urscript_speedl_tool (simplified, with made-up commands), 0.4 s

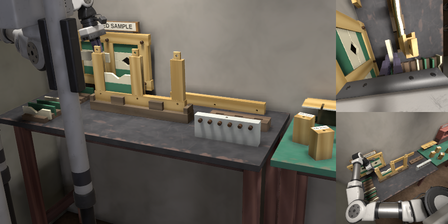R -300 413 1706, 22 97 -10, -45 1 -89, 8. Base. Camera 630, -2 37 93, 100 4 0

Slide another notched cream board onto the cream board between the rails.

speedl(in_tool([0.201, 0.033, -0.096, 0.00, 0.00, 0.00]), a=5)
rq_move(255)
set_base([0.000, 0.000, 0.000])
